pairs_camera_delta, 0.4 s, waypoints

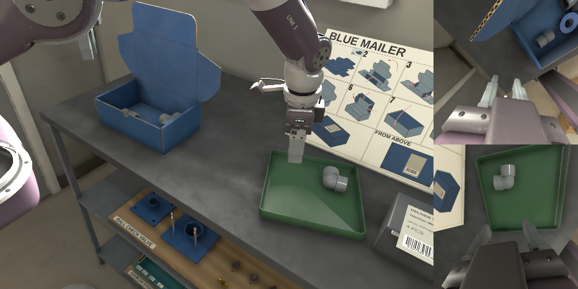R 175 0 668, 9 72 68, -22 68 -70, 70. L -362 -262 853, -5 78 62, 12 62 -78, 34. Base. Camera 505, 4 -79 -62

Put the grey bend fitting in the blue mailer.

R: position x=+96 y=+32 z=-16 rotation rx=+1.5 ry=+14.3 rz=+9.4 | L: position x=+1 y=+0 z=+0 rotation rx=+0.0 ry=+0.0 rz=+0.0 | base forward=+0 left=+0 turn_left=+0.0
